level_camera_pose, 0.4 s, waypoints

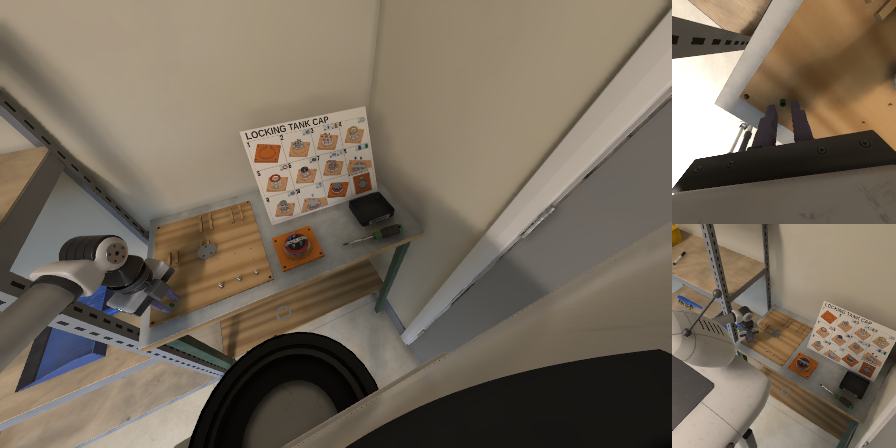R -419 556 213, 0 100 0, 21 0 98, 20. Base. Camera 1389, 0 76 65, 100 0 0
R395639303500600500521500598020 B500500500

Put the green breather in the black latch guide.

R395641303500600500521500598020
